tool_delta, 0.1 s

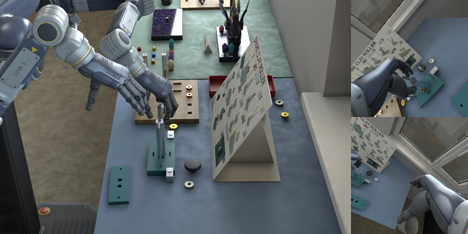R -155 713 1100, 0 100 0, 100 0 -1, 96, tips 15 -12 123, 21 106 124, 4 106 125, -13 107 122, -28 104 102. L -75 929 1376, 2 100 1, -96 2 27, 32, tips 15 -23 124, 24 -70 126, 6 -70 125, -10 -40 64, -22 -41 57. Base. Camera 1100, -2 56 83, 100 3 0

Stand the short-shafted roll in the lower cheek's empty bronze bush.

R500500500 L497497466500500500501t500501500i500499500m500499500r500500502l501500501 B500500500
